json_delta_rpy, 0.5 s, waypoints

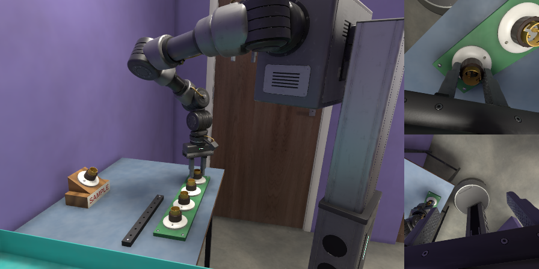R 453 -239 484, 0 0 -100, -26 -97 0, 110. L 388 113 47, 0 0 -100, 34 94 0, 36. Camera -242 795 453, 65 -72 -26, -74 -68 4

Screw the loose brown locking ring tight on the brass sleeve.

{"right": {"position": {"x": -0.1, "y": 0.2, "z": 0.3}}, "left": {"position": {"x": -1.3, "y": 0.3, "z": 0.2}, "rotation": {"roll": 0.1, "pitch": -0.1, "yaw": -26.5}, "grip": 0.00}}
